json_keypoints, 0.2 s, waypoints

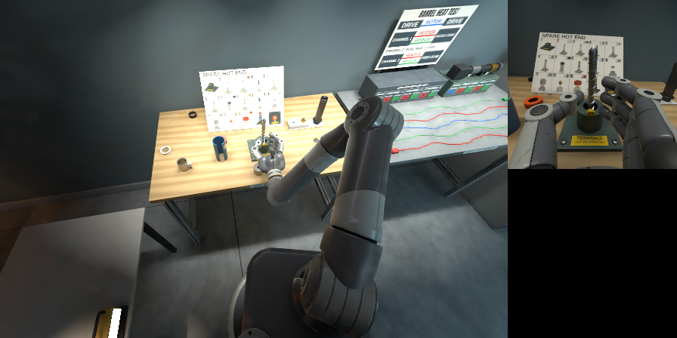R 654 153 918, 98 22 0, 22 -98 0, 27, tips 0 -27 176, 30 24 178, 0 24 178, -30 24 178. Base. Head 4 55. Camera 12 162 1606, 58 4 -82, 7 -100 0
{"arm": {"points": [537.0, 126.7, 918.4, 648.8, 176.2, 918.2, 659.2, 129.9, 918.3], "thumb": [0.0, -26.6, 175.9], "index": [30.3, 24.1, 178.3], "middle": [0.0, 24.0, 178.1], "ring": [-30.3, 24.3, 177.8]}, "base": [0.0, 0.0, 0.000], "head": [0.073, 0.955]}

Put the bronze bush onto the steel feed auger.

{"arm": {"points": [534.9, 126.5, 918.2, 646.9, 175.9, 918.2, 657.2, 129.5, 918.2], "thumb": [0.0, -26.5, 176.0], "index": [30.3, 23.6, 177.7], "middle": [0.0, 23.6, 177.6], "ring": [-30.3, 23.7, 178.1]}, "base": [0.1, 0.0, 0.000]}
